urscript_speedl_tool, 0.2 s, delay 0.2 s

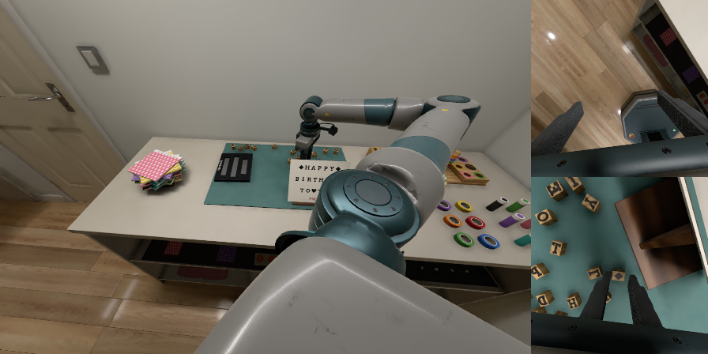R 174 531 578, 5 100 -4, -57 0 -82, 31. L -557 328 40, 0 100 0, 57 0 82, 128. Base. Head -55 46. Camera 591, 0 72 70, 100 0 0

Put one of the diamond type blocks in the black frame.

speedl(in_tool([-0.003, -0.002, 0.085, 0.00, 0.00, -0.13]), a=5) # right
rq_move(194) # right
speedl(in_tool([0.000, 0.000, 0.000, 0.00, 0.00, 0.00]), a=5) # left
rq_move(0) # left
set_base([0.000, 0.000, 0.00])
set_head([0.00, 0.00])
